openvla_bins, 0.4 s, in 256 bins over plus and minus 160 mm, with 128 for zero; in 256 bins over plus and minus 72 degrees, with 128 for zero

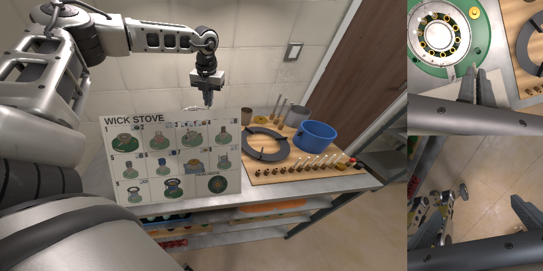R 433 276 88, 0 75 66, 84 36 -41, 110. L 19 -131 539, 8 64 77, 91 27 -31, 6. Base. Head 33 41. Camera 479, 0 -75 -66

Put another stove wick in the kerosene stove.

128 128 128 128 128 128 255 66 104 156 128 119 121 13 128 128 128 128 128
